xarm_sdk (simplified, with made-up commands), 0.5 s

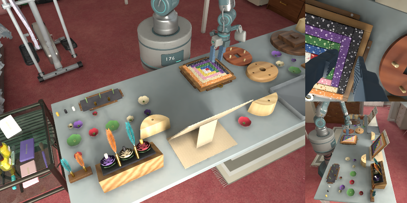R 305 217 51, 0 1 -100, -15 99 1, 37. Base. Camera 1261 -415 860, -67 15 -73, 27 96 -5
arm.set_servo_cartesian([304.6, 216.7, 51.4, 179.7, 0.1, -171.5])
arm.set_gripper_position(352)
base.move(0.0, 0.0, 0.0)

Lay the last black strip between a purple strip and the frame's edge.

arm.set_servo_cartesian([285.5, 213.9, 141.9, 179.6, 0.7, -171.4])
arm.set_gripper_position(834)
base.move(0.1, 0.0, 0.0)
